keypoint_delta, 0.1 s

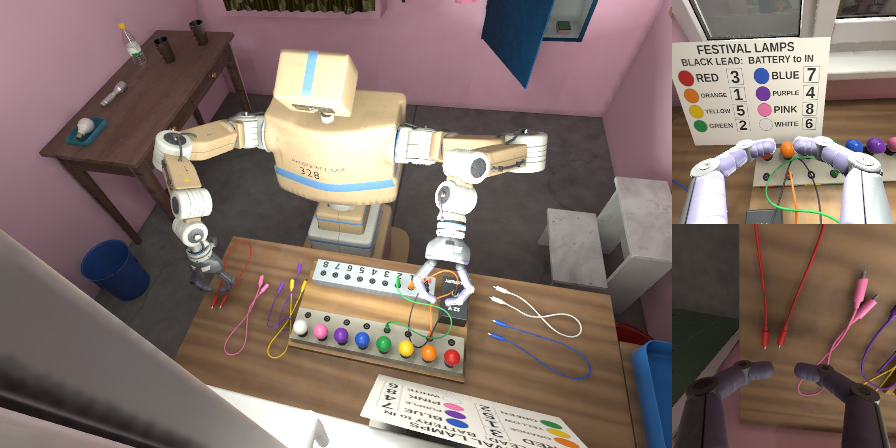R -439 977 524, -1 98 -21, 99 -1 -10, 20, tips 0 -19 130, 0 18 131. L 144 808 374, -21 55 -81, -97 0 25, 17, tips 0 17 130, 0 -16 130. Base. Camera 1048, -8 80 60, 99 10 0

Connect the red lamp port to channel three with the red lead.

R504512499495500508483501497t500501500i500500500 L500500500495500502504500499t500500500i500500500 B500500500
